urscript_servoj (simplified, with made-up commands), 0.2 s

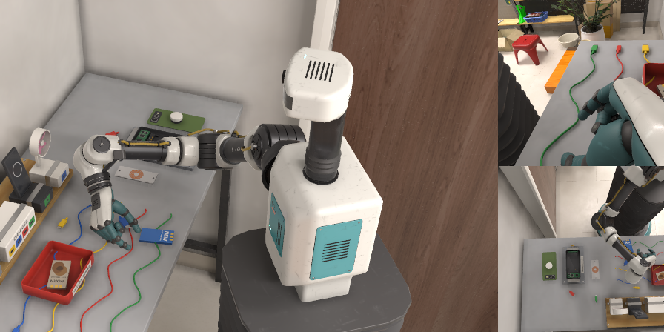R joints 12 49 98 108 -103 -21, 333 -292 925, -60 38 -71, 53 85 0, 28, tips 15 17 124, 15 77 126, 6 43 74, -10 40 66, -22 39 59. Torso joints 357. Base. Camera 482 933 2230, -25 -71 -65, -96 28 7
servoj([0.2159, 0.8613, 1.7049, 1.8875, -1.7948, -0.3647])
rq_move(180)
set_thumb([0.015, 0.017, 0.124])
set_index([0.015, 0.077, 0.126])
set_middle([0.006, 0.043, 0.074])
set_ring([-0.010, 0.040, 0.066])
set_little([-0.022, 0.039, 0.059])
set_torso([0.357])
set_base([0.000, 0.000, 0.0000])

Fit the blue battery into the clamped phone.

servoj([0.1067, 0.9643, 1.7928, 1.9330, -1.7887, -0.5135])
set_thumb([0.015, 0.016, 0.125])
set_base([0.000, 0.000, 0.0003])
